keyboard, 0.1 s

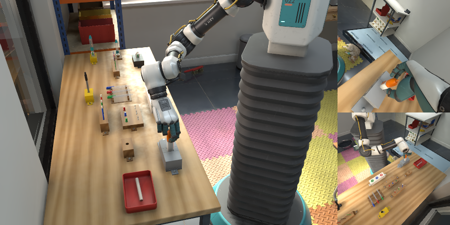R -2 682 849, -1 100 1, 42 1 -91, 33, tips 15 23 125, 24 71 125, 6 71 126, -10 40 66, -21 39 59. Base. Camera 804, -1 57 82, 100 1 0

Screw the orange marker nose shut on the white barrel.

> f1 w1 q11 x2 thumb 0 2 0 index 0 -1 0 middle 1 -2 0
